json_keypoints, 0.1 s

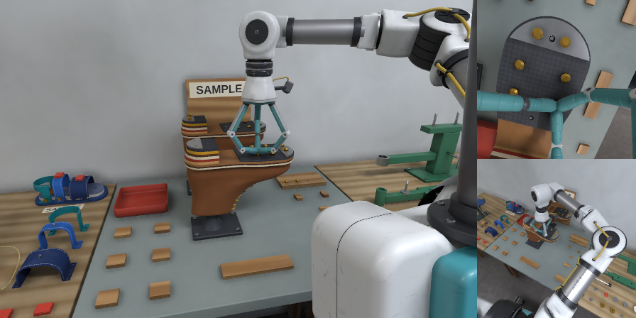R 556 -34 199, 0 -1 -100, -93 37 0, 1, tips 0 -7 168, 6 3 168, -6 4 167. Base. Camera -76 247 485, 87 -32 -38, -34 -94 0
{"arm": {"points": [555.9, -32.8, 319.4, 565.9, -37.5, 199.5, 546.6, -29.7, 199.4], "thumb": [0.0, -6.5, 167.8], "index": [5.7, 3.0, 167.8], "middle": [-6.3, 3.9, 167.5]}, "base": [0.0, 0.0, 0.000]}

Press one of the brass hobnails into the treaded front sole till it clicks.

{"arm": {"points": [555.9, -32.9, 315.8, 565.6, -37.4, 195.9, 547.0, -30.0, 195.8], "thumb": [0.0, -3.1, 167.7], "index": [2.8, 1.7, 167.6], "middle": [-3.6, 1.5, 167.4]}, "base": [0.1, -0.1, 0.000]}
